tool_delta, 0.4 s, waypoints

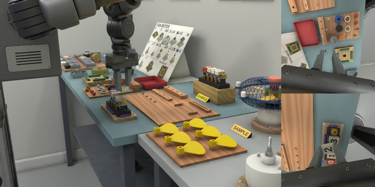R -72 315 1168, 0 100 0, -77 0 -63, 31. L -95 201 1569, 0 100 0, -100 0 1, 24. Base. Camera 1274, -1 28 96, 100 3 0

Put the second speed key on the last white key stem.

R482511513500499537469 L500500500 B500500500
